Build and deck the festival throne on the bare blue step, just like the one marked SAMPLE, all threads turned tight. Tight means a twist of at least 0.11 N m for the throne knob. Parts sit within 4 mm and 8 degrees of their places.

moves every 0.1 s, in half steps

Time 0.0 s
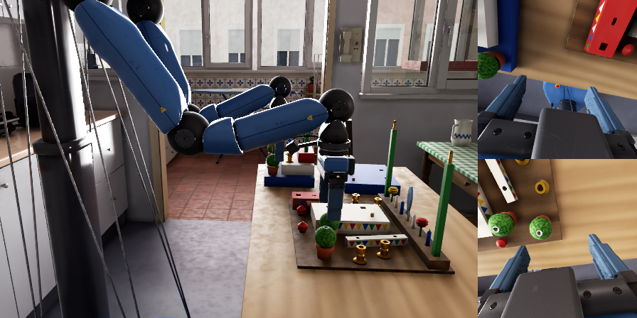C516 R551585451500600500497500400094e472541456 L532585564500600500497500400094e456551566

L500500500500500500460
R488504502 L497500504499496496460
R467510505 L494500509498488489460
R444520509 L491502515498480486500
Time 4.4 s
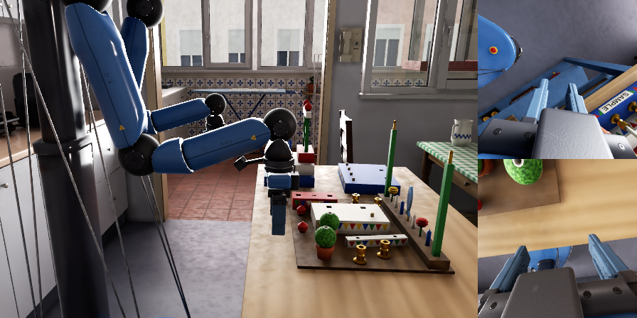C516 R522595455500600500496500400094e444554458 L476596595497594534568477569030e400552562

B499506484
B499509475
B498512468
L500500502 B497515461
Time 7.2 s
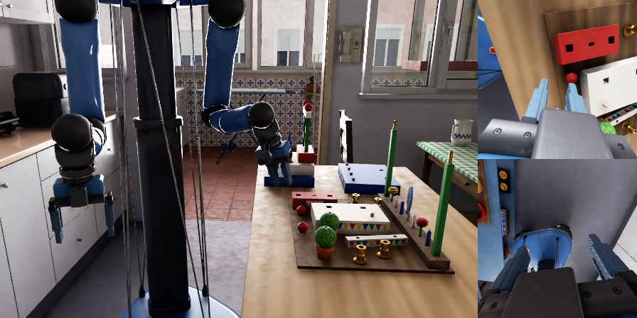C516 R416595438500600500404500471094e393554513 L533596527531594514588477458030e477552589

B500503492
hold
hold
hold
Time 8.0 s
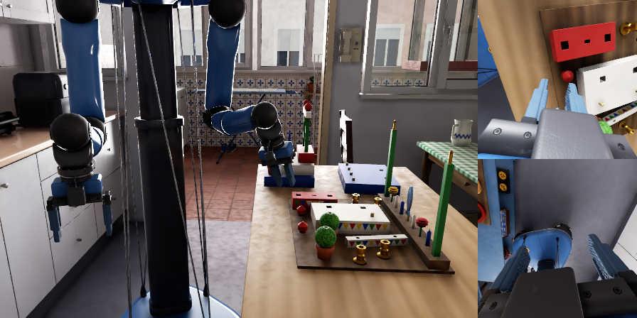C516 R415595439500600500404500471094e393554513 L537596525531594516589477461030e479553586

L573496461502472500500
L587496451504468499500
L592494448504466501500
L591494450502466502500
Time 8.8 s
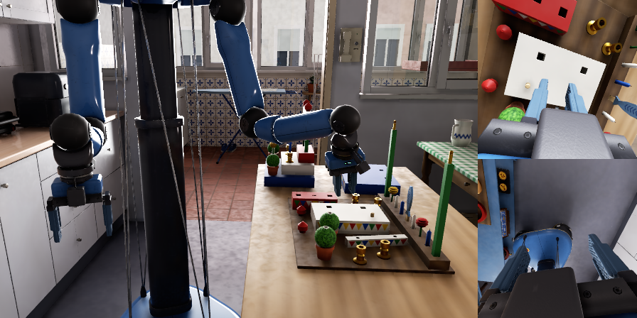C516 R415595439500600500404500471094e393554513 L576594504512594532598484510030e511551543

L576502458506472513500
L567504464507476517500
L553504474507480517500
L539506482508484513500
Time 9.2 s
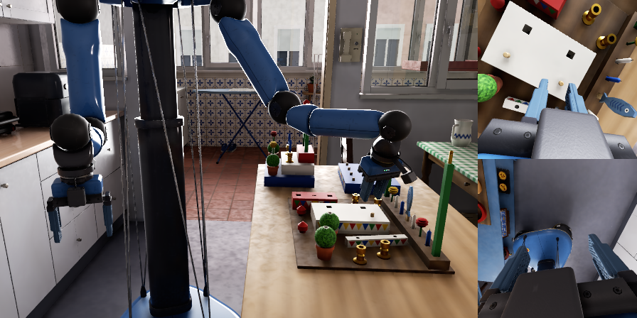C516 R415595438500600500404500471094e393554513 L590595496494592539596495527030e532537528

L531510487508486513500
L517518497505490509500
L503524507501496504500
L499518508502498502500
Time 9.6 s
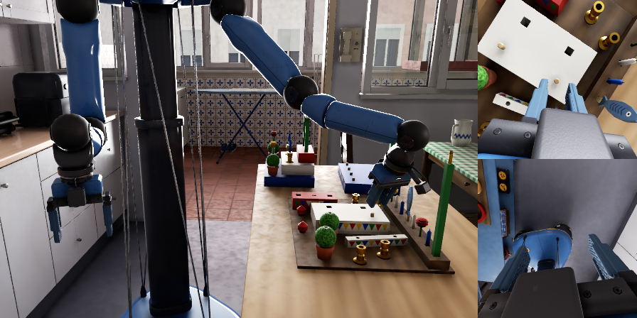C516 R415595438500600500404500471094e393554513 L594599496486590541594500533030e542526521

hold
L500500502
L498502502
hold
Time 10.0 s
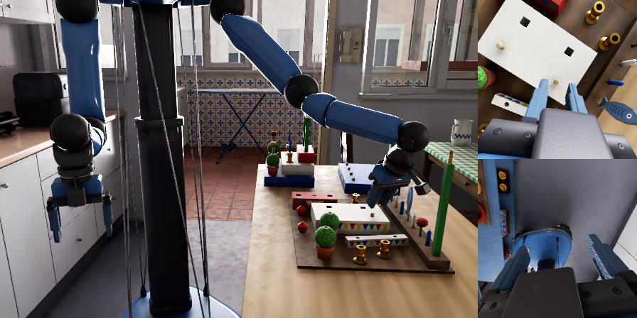C516 R415595439500600500404500471094e393554513 L593600496485590541594500533030e543525521

hold
L497514508
L496528513
L495534515
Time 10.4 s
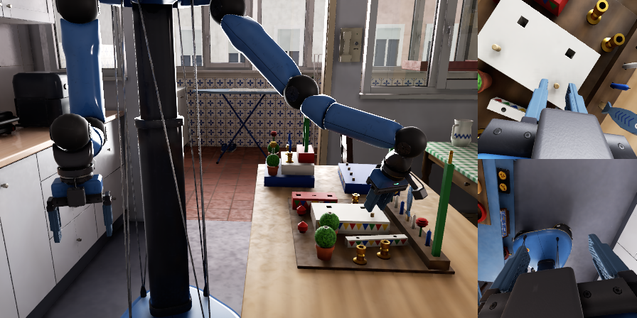C516 R415595439500600500404500471094e393554513 L593604498485590542594500533030e543525522

L496532513
L494524511
L497516508
hold
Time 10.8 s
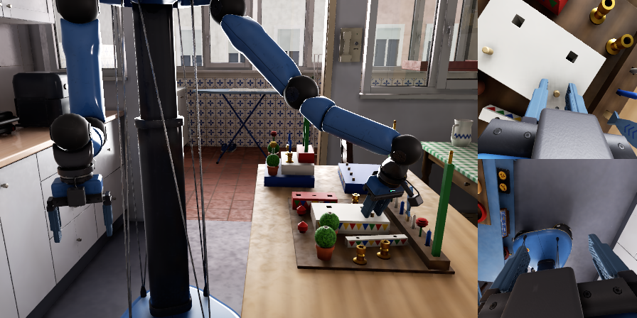C516 R415595439500600500404500472094e393554513 L592608500485590542594500533030e543526522

L500502502
hold
L500502502500500500470
hold
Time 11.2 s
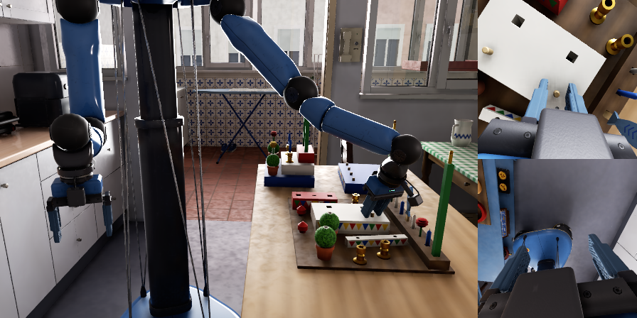C516 R415595439500600500404500472094e393554513 L592608500485590541594500533030e543526523

hold
hold
hold
hold
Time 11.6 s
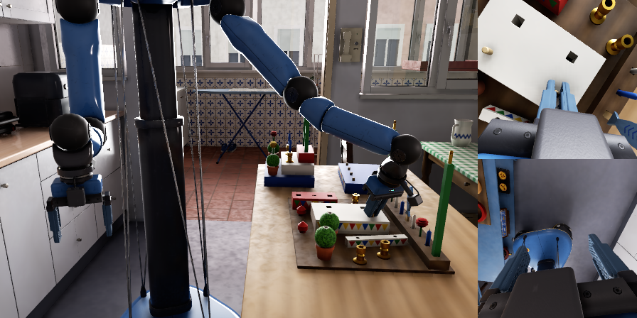C516 R415595439500600500404500471094e393554513 L592608500485590541594500533010e543526523

hold
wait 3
L500494500497500495500
L498482502494500489500
L493468503491500482500
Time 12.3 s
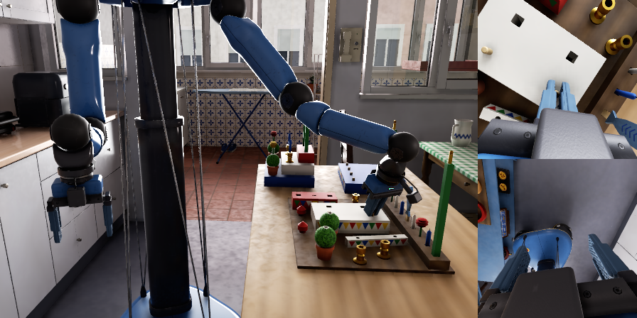C516 R415595438500600500404500471094e393554513 L592607500489591539594497533010e538532526

L489458506487500480500
L484452510484500475500
L482448509483500471500
L480448511483500469500
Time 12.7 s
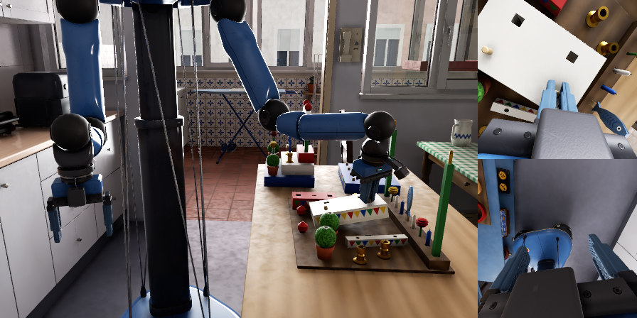C516 R415595439500600500404500471094e393554513 L589597502507596528592483535010e523545537

L479450515483500469500
L475452516481500468500
L471450517481500468500
L467454519481500467500
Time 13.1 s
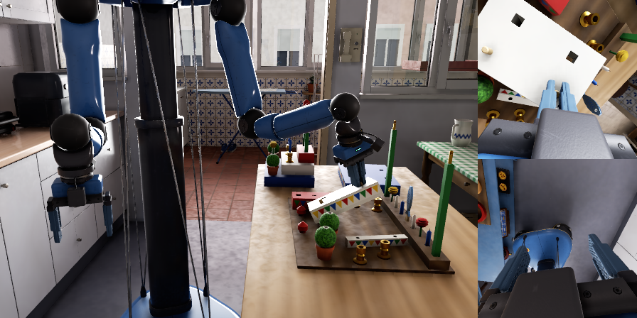C516 R415595438500600500404500471094e393554513 L583587506531594514586466538010e508553549

L466460521481500468500
L475466516487500478500
L491474507
L500484500
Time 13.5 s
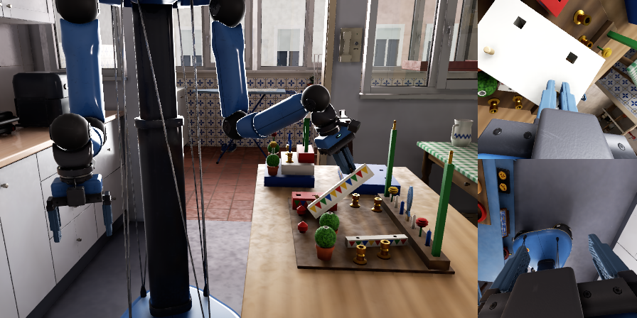C516 R415595439500600500404500471094e393554513 L578580509546588505579456542010e497556558

hold
L500496498
hold
hold
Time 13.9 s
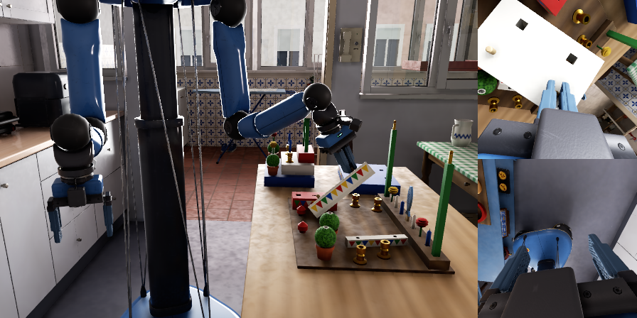C516 R415595438500600500404500471094e393554513 L578579508546589506580456542010e498556558

hold
hold
L498496502
hold
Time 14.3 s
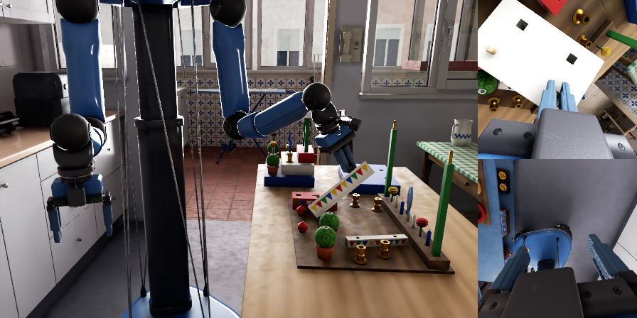C516 R415595439500600500404500471094e393554513 L578579509546589505580456542010e497556558

hold
L499472504500502500500
L502446512500504500500
L511436534500506500500
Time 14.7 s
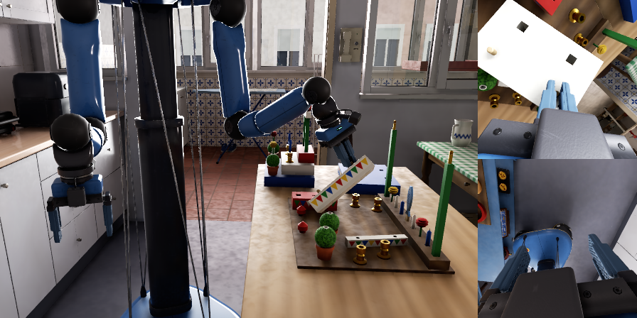C516 R415595438500600500404500471094e393554513 L578573510546589504580456541010e498556557

L519438558500510500500
L526448577502514500500
L530460588502516500500
L536470591502520500500
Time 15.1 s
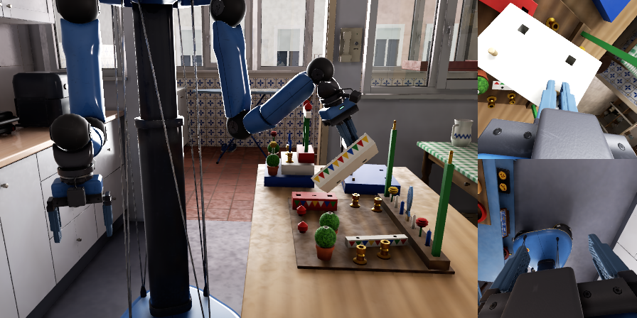C516 R415595438500600500404500471094e393554513 L584562526546589500584457532010e500556559

L540478592502522500500
L542486590502524500500
L544490590502526500500
L546492589502530498500
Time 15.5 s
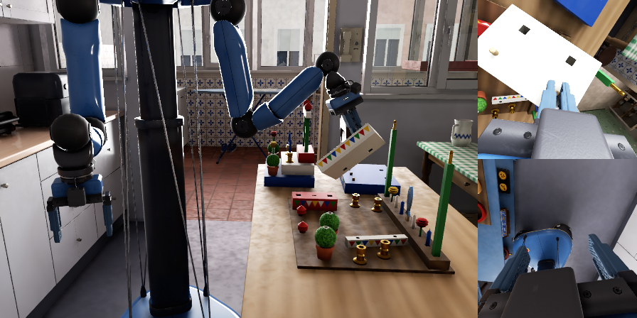C516 R415595439500600500404500471094e393554513 L593559546544589492589457515010e504555562

L546494589504534499500
L545496584504534501500
L546498578502534500500
L545500572502534498500
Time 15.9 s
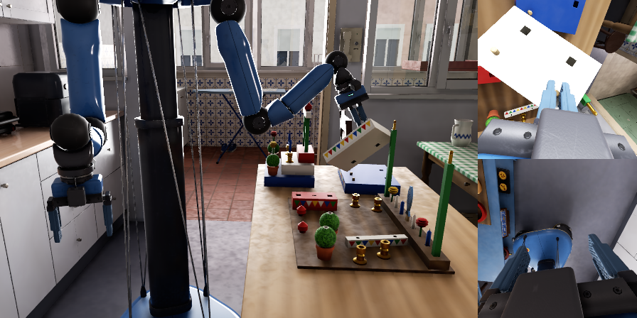C516 R415595439500600500404500472094e393554513 L604559565541589482590457490010e515553568

L542500568504536499500
L540500565504536499500
L541502561502534500500
L539502557502534500500
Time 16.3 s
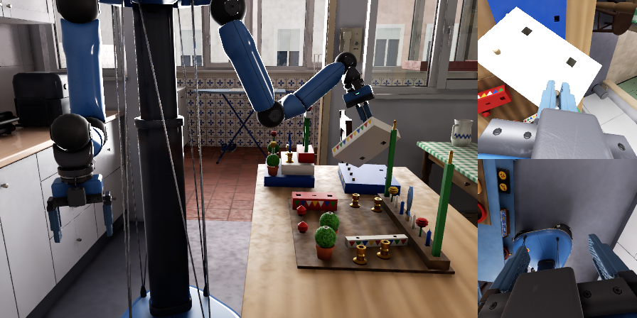C516 R415595439500600500404500471094e393554513 L613560579535590473583457465010e527548576

L538502555502536498500
L536502553502536498500
L536504551502534498500
L535504548502534498500
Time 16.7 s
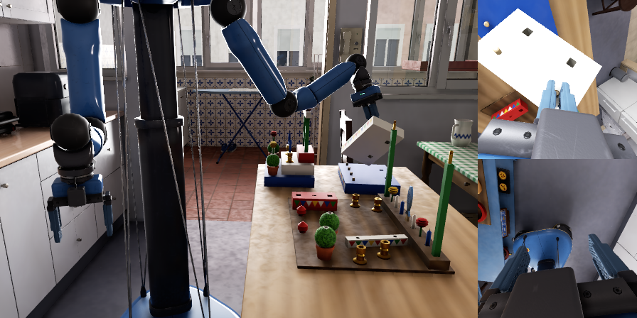C516 R415595439500600500404500471094e393554513 L622562591526590465570457443010e538540584

L535504546503536496500
L535506544503536496500
L534508542502534498500
L530510537502532498500
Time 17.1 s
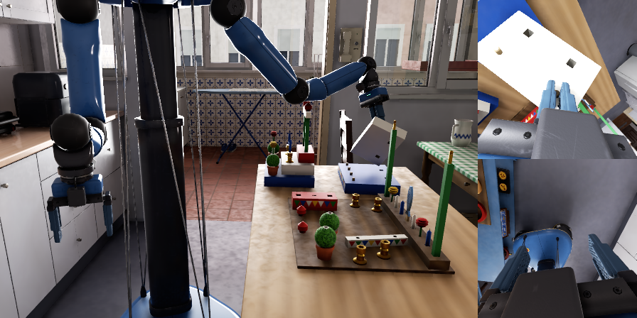C516 R415595439500600500404500471094e393554513 L629564600519590461554457427010e549529592

L527514533502530498500
L515520521502520498500
L505520509502510498500
L500512502
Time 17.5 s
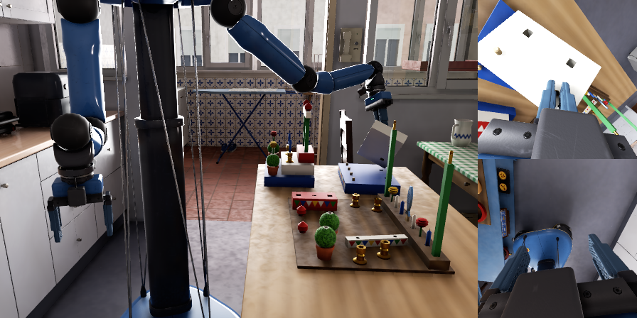C516 R415595439500600500404500472094e393554513 L634569606512590459538458418010e555521596

hold
hold
hold
L502498502
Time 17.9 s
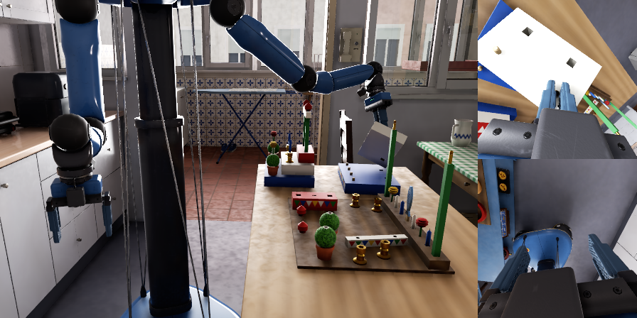C516 R415595438500600500404500472094e393554513 L634569606512590459538458418010e555521596

L503494507
L508492513
L511492520
L511496522
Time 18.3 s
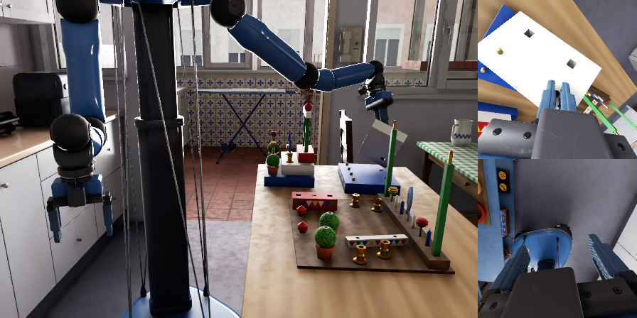C516 R415595439500600500404500471094e393554513 L636568608511590459538458418010e557518598

L511502522
L508510515
L507516507
hold
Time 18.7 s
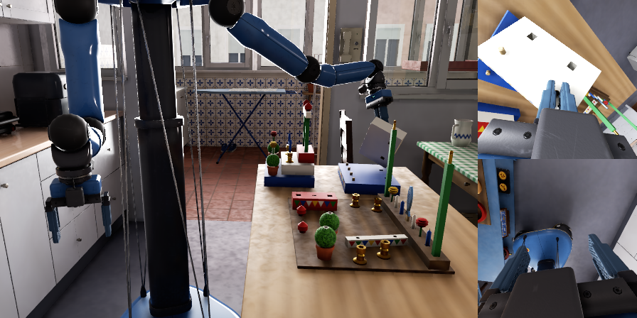C516 R414595438500600500404500472094e393554513 L637567611512590458538457418010e559513600

L504518503502500500500
hold
hold
L500510498502498498500
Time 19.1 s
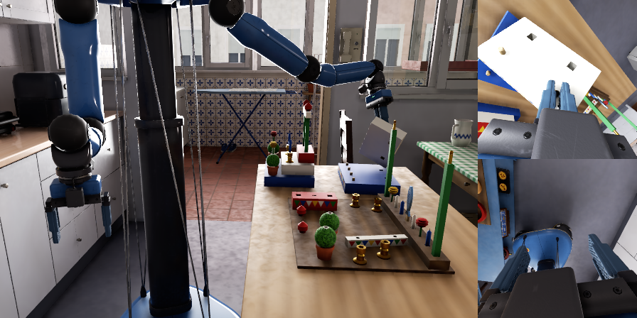C516 R415595438500600500404500472094e393554513 L637567611512590458537457418010e559513600

L495504491505498497500
L489508478514494490500
L483514465521490485500
L477520458523488484500
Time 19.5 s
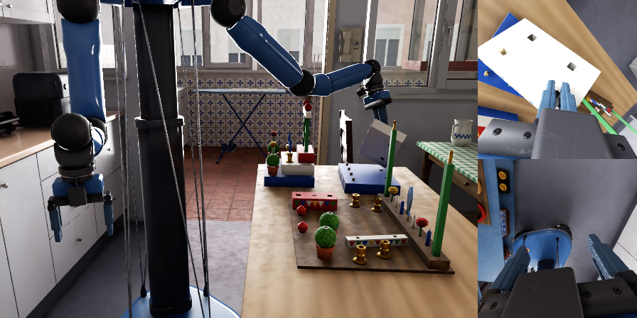C516 R415595439500600500404500471094e393554513 L635569607520592467538462416010e551527593

L477524458523488482500
L481526458523488482500
L484526461523488482500
L486528461523486482500
